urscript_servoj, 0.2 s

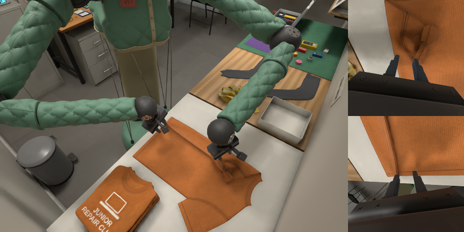R joints 62 44 -91 122 76 -68 45, 527 -50 854, -19 31 -93, 48 -80 -36, 36. L joints 70 33 -91 96 65 -96 71, 763 141 860, -2 29 -96, 11 -95 -29, 36. Torso joints 773. Base. Camera 1057 -200 1586, -60 24 -77, 37 93 0
servoj([1.0749, 0.7749, -1.5833, 2.1307, 1.3287, -1.1856, 0.7865]) # right
rq_move(173) # right
servoj([1.2225, 0.5796, -1.5827, 1.6755, 1.1423, -1.6770, 1.2420]) # left
rq_move(171) # left
set_torso([0.773])
set_base([0.000, 0.000, 0.0000])

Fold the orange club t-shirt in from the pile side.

servoj([1.0978, 0.7853, -1.5995, 2.1291, 1.3180, -1.2039, 0.7870]) # right
servoj([1.1937, 0.6332, -1.5642, 1.7099, 1.1493, -1.6367, 1.2610]) # left
set_base([0.000, 0.000, -0.0001])
